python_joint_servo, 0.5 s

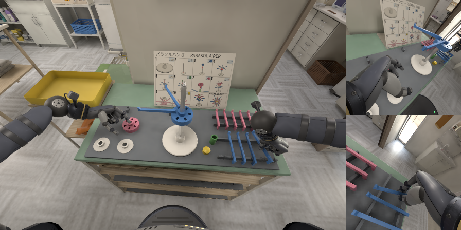R joints 81 65 -110 119 55 -101 154, 400 -390 73, 1 0 -100, -7 -100 0, 3, tips 13 34 125, 24 49 125, 7 54 125, -10 40 60, -20 39 55. L joints 33 63 -43 99 115 -57 7, 462 208 144, -44 -66 -60, -89 43 18, 38, tips 15 -10 124, 15 -83 126, 6 -44 74, -10 -40 66, -21 -39 60. Torso joints 723. Base. Head 0 51. Camera 127 0 628, 63 0 -78, 0 -100 0
right.servo_j([1.411, 1.131, -1.918, 2.072, 0.962, -1.761, 2.690])
right.gripper.move(0.003)
right.move_thumb(0.013, 0.034, 0.125)
right.move_index(0.024, 0.049, 0.125)
right.move_middle(0.007, 0.054, 0.125)
right.move_ring(-0.010, 0.040, 0.060)
right.move_little(-0.020, 0.039, 0.055)
left.servo_j([0.579, 1.096, -0.758, 1.720, 2.006, -0.993, 0.120])
left.gripper.move(0.038)
left.move_thumb(0.015, -0.010, 0.124)
left.move_index(0.015, -0.083, 0.126)
left.move_middle(0.006, -0.044, 0.074)
left.move_ring(-0.010, -0.040, 0.066)
left.move_little(-0.021, -0.039, 0.060)
torso.move(0.723)
base.move(0.000, 0.000, 0.000)
head.move(-0.001, 0.889)

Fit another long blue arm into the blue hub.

right.servo_j([1.452, 1.152, -1.901, 2.102, 0.993, -1.800, 2.669])
right.gripper.move(0.000)
right.move_thumb(0.018, 0.053, 0.119)
right.move_index(0.022, 0.043, 0.123)
right.move_middle(0.006, 0.049, 0.123)
right.move_ring(-0.009, 0.041, 0.057)
right.move_little(-0.021, 0.039, 0.053)
left.servo_j([0.577, 1.097, -0.758, 1.721, 2.006, -0.992, 0.119])
left.gripper.move(0.039)
left.move_middle(0.007, -0.044, 0.074)
left.move_ring(-0.010, -0.041, 0.066)
